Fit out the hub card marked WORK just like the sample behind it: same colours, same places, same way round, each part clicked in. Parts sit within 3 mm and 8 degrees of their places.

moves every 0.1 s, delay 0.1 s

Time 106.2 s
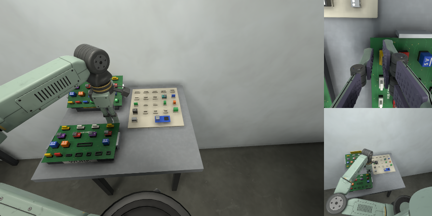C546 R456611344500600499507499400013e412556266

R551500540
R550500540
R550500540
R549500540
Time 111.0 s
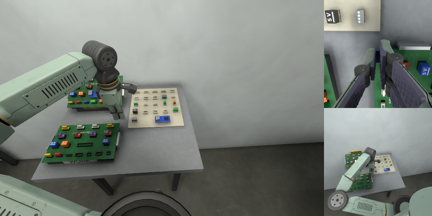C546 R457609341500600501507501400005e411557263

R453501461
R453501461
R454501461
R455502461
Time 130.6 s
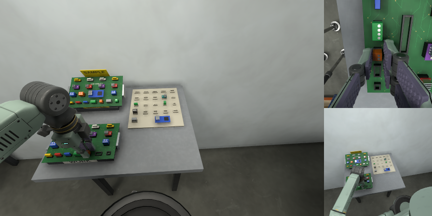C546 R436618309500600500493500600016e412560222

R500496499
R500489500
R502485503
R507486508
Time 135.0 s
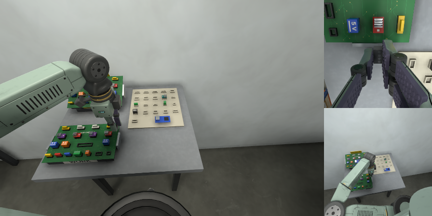C546 R455609328501600501493499600012e411552248

R476510461
R483513473
R491511486
R497507495
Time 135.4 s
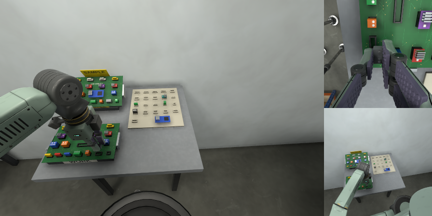C546 R445612311501600501493499600012e412557227

R499503499
hold
hold
hold
R500503500
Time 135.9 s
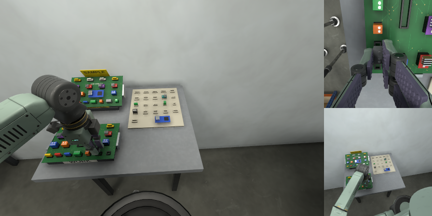C546 R444614310501600500493500600012e412558225

R500505499500500501500
R500507499
R500508500
R500510501
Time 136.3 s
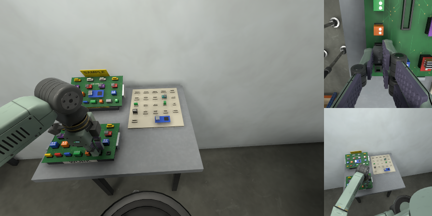C546 R444616310500600500493500600012e411558225

R500509500
R500503500
R500501500
hold
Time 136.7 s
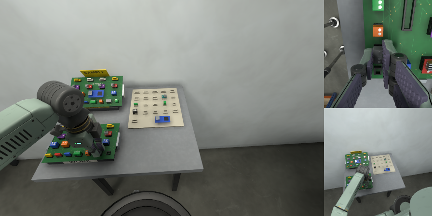C546 R444618310500600500493500600012e411559226

R500500500
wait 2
R500500500500500500515
R500500500500500500508
hold
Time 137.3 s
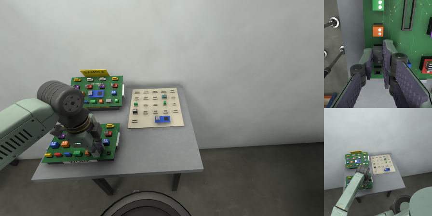C546 R444618310500600500493500600016e411559225

hold
R500497500
R500490500
R502486503
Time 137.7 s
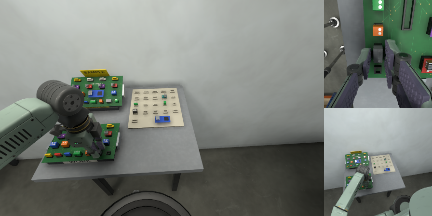C546 R444617310500600500493500600020e411559225

R507485508
R517489519
R527495531e496493546
R535500540e498492559
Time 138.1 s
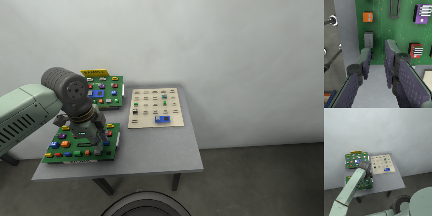C546 R449611316500600500493500600020e411555231

R539501544e504489564
R542500547e509490567
R541500547
R541500547
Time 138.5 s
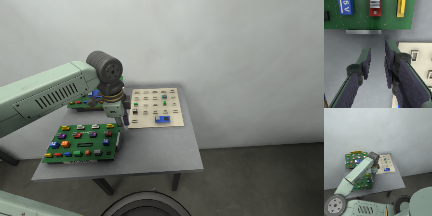C546 R466611335500600500493500600020e412551259

R541500547
R541500547
R541500547
R542500548e533504552
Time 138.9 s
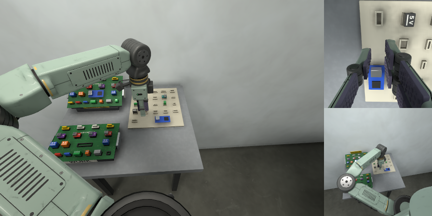C546 R484611355500600499493501600020e422548285

R540503546e535507548
R537508543e535509543
R531514536
R521515524
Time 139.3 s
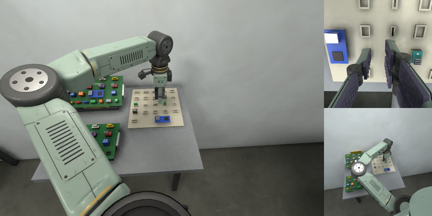C546 R500614374499600499493501600020e437550307

R510512512
R503507505
hold
R499501500
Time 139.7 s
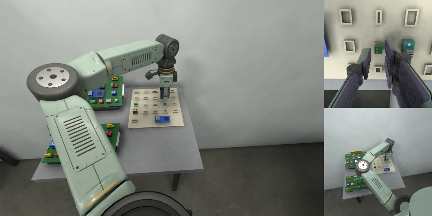C546 R505618379500600500493500600020e443554313

hold
hold
hold
R500508500
R500514500
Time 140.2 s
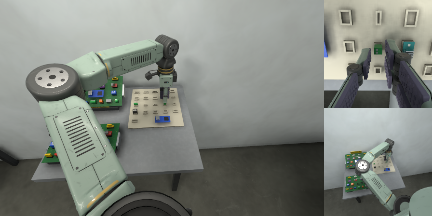C546 R504618379500600500493500600020e443554313

R500513500
R500507501500500500480
R500503500
hold
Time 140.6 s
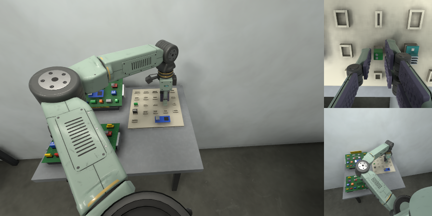C546 R504623379500600500493500600020e443556314

hold
hold
hold
hold
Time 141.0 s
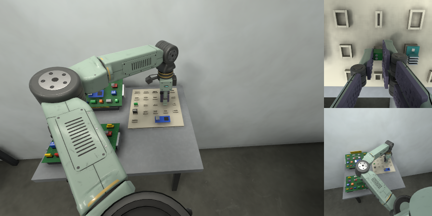C546 R504623379500600500493500600012e443556313

hold
hold
R500494500
R499485500500502500500
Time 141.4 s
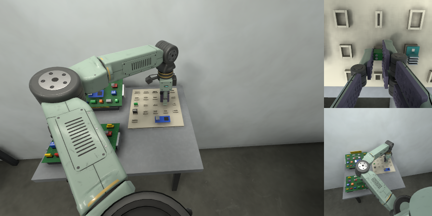C546 R504623379500600500493500600012e443556313

R496474495500507500500
R492468489500514500500
R485472480500526500500
R478482472499537500500
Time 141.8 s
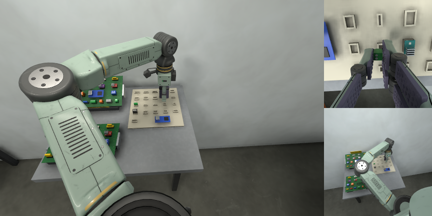C546 R503613377500600501504499600012e441552311

R474492466499544500500
R473498464499546500500e469513471
R474501465499546500500
R473502464499548500500
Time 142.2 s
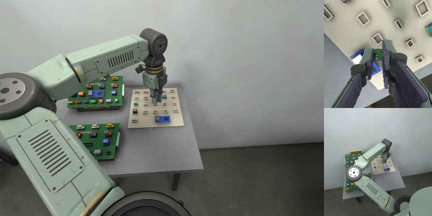C546 R493608364500600501560499580012e429553299

R473501465499547500500
R473500465499546501500
R473501465499547501500
R472501464499548500500e481510460
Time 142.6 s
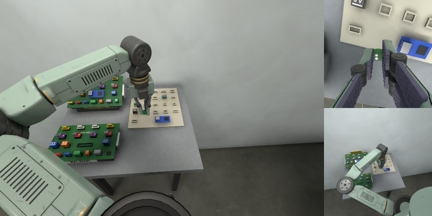C546 R483608350501600501595499531012e418559284

R473501464499547500500e484504457
R473500464499547500500e487499454
R473500465499547500500e490499454
R473500465499547500500e492500452
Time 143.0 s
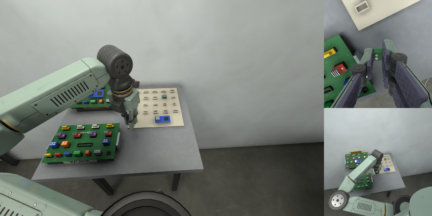C546 R470608333500600501589500455012e411561265

R473501465499546500500e494503451
R474503465499546500500e498498449
R477508470499540500500e500504457
R481512475499533500500e500515467
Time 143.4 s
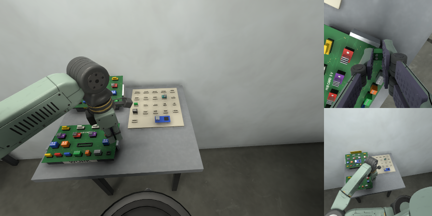C546 R458609318501600500540500408012e409562243

R488512485499521500500
R495508494500509501500
R499505498500503501500
hold
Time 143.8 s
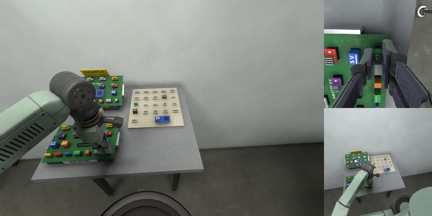C546 R453613311500600500508500400012e409567233

hold
hold
R500502501
R501505501
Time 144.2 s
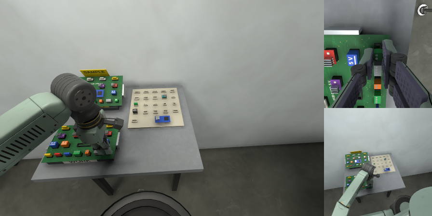C546 R453614310500600500507500400012e408567233

R501507500
R500508500
R500509500
R500508500
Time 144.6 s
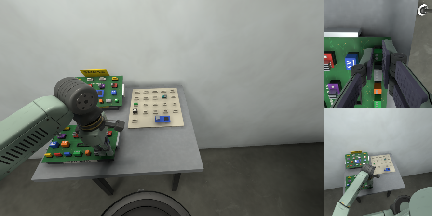C546 R453617310500600500507500400012e408568233

R500504500
R500501501
hold
hold
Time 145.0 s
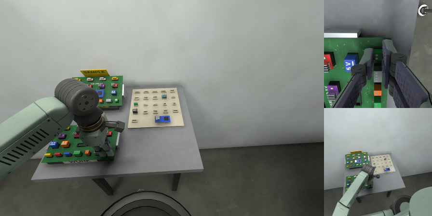C546 R453617310500600500507500400012e408569233

R500500500
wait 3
R500500500500500500514
R500500500500500500508
hold
hold
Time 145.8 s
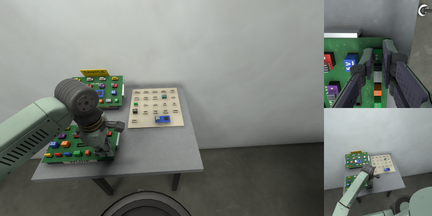C546 R453617310500600500507500400016e408569233

hold
R500495500
R500489501
R504486505
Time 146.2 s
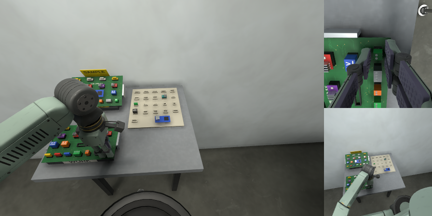C546 R453616310500600500507500400020e408568233

R511486510500500500510
R521491520
R531497530
R537500536
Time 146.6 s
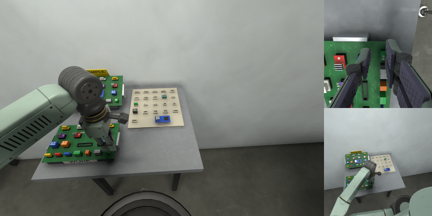C546 R458611315500600500507500400025e408564241

R539500538
R540500539
R541500539
R540501539
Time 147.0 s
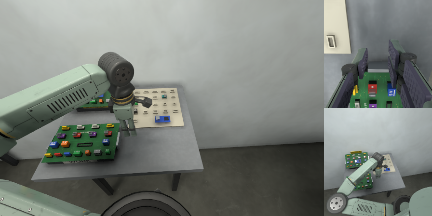C546 R472611329500600499507499400030e412558267

R540502539
R535507534501501499500
R530512528
R519513518
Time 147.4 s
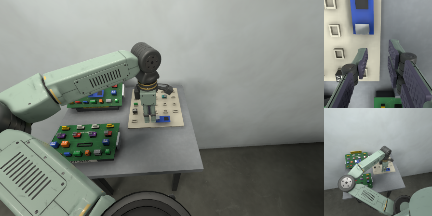C546 R489612346500600499507499400030e422556290

R509511509
R502506503
hold
hold
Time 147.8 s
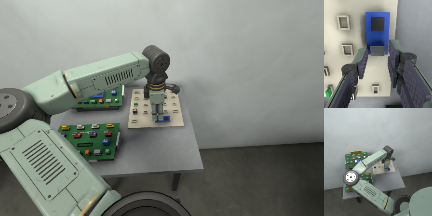C546 R496617353500600499506499400030e426558296

R500507500
R500513500
R500512500
R500507500500500500470
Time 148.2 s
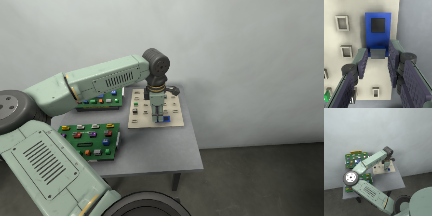C546 R496619353500600500506500400030e425559296

R500503500
hold
hold
hold
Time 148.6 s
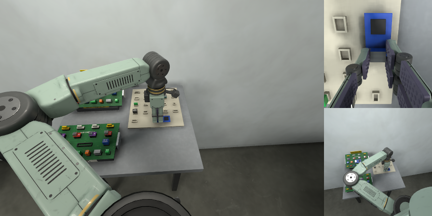C546 R496621353500600500506500400022e425560297

hold
hold
hold
R500499500
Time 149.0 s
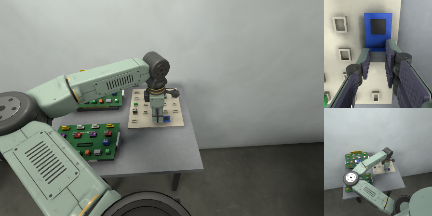C546 R496621353501600500506500400021e425560297

R500493500
R499486499
R493475497
R484467493
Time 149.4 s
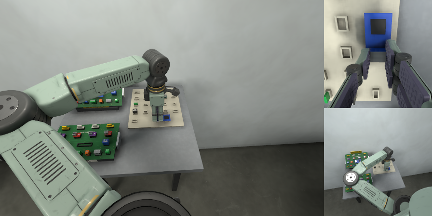C546 R496619353501600500506500400021e425559296

R469472486
R456483480
R446493476
R443498474
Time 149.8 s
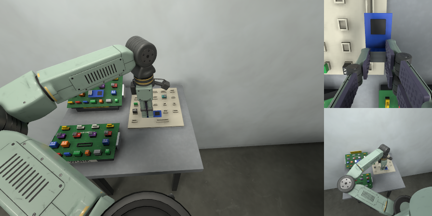C546 R484607347501600500506500400021e419555284

R441500473
R441501473499499501500
R441501473
R441500473e495498445
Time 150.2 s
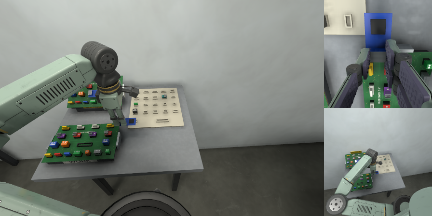C546 R459607335501600500507500400021e410559260

R441501472e499495446
R444502474e500503454
R451507478e501508465
R464512484
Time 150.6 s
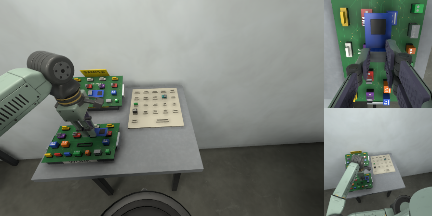C546 R434607323501600500507500400021e409560237

R478512490500500501500
R491509496
R498505499
hold
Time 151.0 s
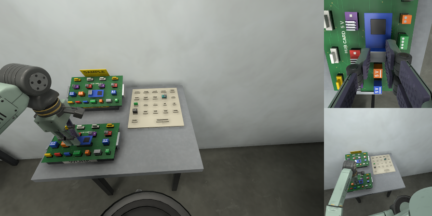C546 R423612318500600500507500400021e410563230

hold
R500502501
R500505501
R500508500
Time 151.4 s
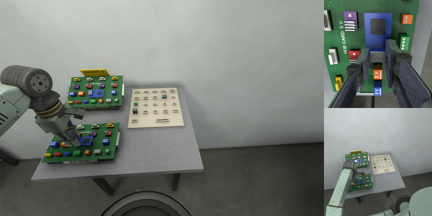C546 R423613318500600500507500400021e409564230

R500509500
R500509500
R500508500
R500503500
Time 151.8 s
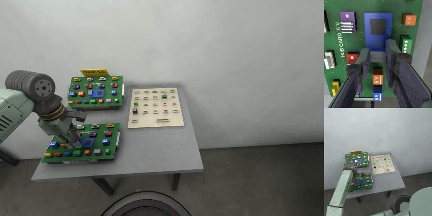C546 R423616318500600500507500400021e409565230

R500501500
R500500500
hold
hold
R500500501500500500515
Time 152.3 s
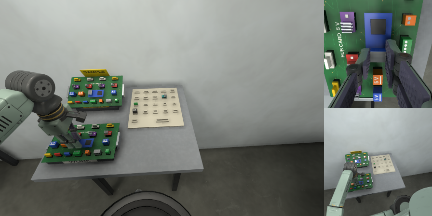C546 R423616318500600500507500400021e409565230

R500500501500500500508
R500500500
hold
R500496500
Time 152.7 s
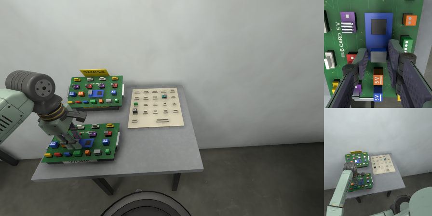C546 R423616318500600500507500400029e409565230

R500490500
R504480500
R510467499
R521458498500500500540e506469501
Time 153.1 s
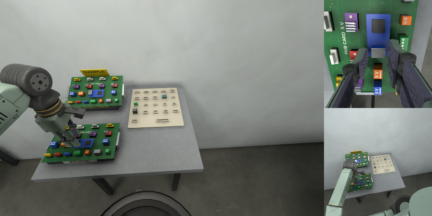C546 R424611318500600500507500400029e410563230

R534455497500500500540e508464504
R543454496500500500540
R547456495500500499540
R546463495499500499540
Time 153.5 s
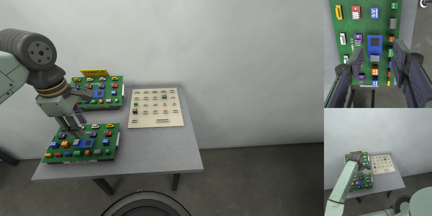C546 R439590317500600501507501400047e413550232

R539476496499500499540
R527487498500500499540
R515495499500500499540
R506499499500500500540
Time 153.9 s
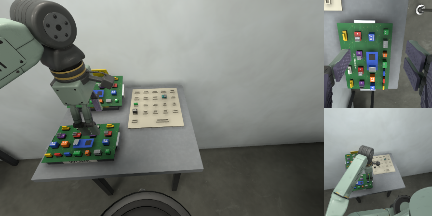C546 R453581316500600501507501400082e415541236

R501501500500500500534
hold
hold
R500500500
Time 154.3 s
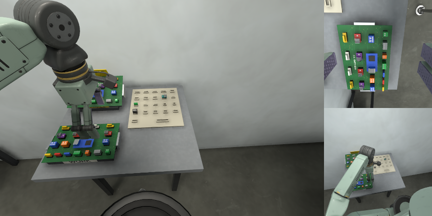C546 R454581316500600501507501400117e416541236

hold
hold
hold
hold
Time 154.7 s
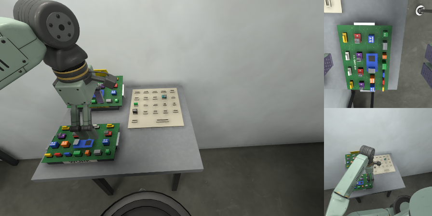C546 R454581316500600501507501400120e416541236

hold
hold
hold
hold
